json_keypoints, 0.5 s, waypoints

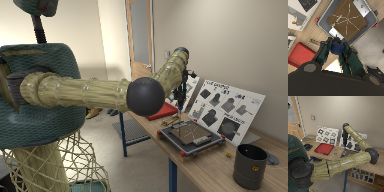R 758 -21 246, -1 0 -100, -67 -74 0, 31. Base. Camera 522 -894 568, 3 94 -33, 100 -5 -6
{"arm": {"points": [758.2, -21.4, 365.7, 774.6, -2.5, 245.6, 740.4, -40.5, 245.8]}, "base": [0.0, 0.0, 0.000]}

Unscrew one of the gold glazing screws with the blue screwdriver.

{"arm": {"points": [755.9, -24.7, 362.5, 749.7, -4.5, 242.5, 762.8, -44.2, 242.5]}, "base": [-0.1, 0.0, 0.000]}
